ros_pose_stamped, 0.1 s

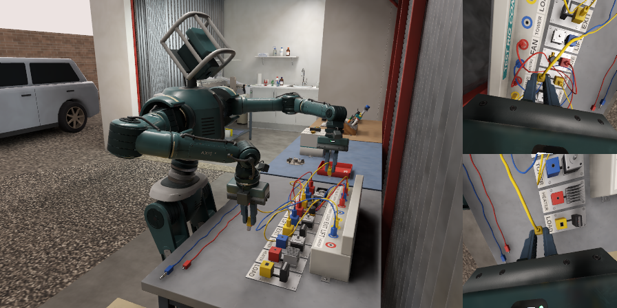R 390 -301 155, 0 17 -99, 100 0 0, 14. L 552 128 201, 0 -19 -98, -100 -1 0, 14. Base. Camera 695 -1114 603, -39 88 -28, 91 41 1
right_pose: {position: {x: 0.3898, y: -0.3012, z: 0.1550}, orientation: {x: -0.703, y: -0.706, z: -0.059, w: 0.060}}
right_gripper: {position: 0.0137}
left_pose: {position: {x: 0.5518, y: 0.1276, z: 0.2013}, orientation: {x: 0.708, y: -0.700, z: 0.069, w: 0.067}}
left_gripper: {position: 0.0138}
base: {forward: 0.0000, left: 0.0000, turn_left: 0.000}

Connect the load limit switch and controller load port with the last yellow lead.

right_pose: {position: {x: 0.4128, y: -0.3117, z: 0.1566}, orientation: {x: -0.698, y: -0.701, z: -0.105, w: 0.106}}
right_gripper: {position: 0.0000}
left_pose: {position: {x: 0.5757, y: 0.0765, z: 0.2048}, orientation: {x: 0.700, y: -0.692, z: 0.126, w: 0.119}}
left_gripper: {position: 0.0000}
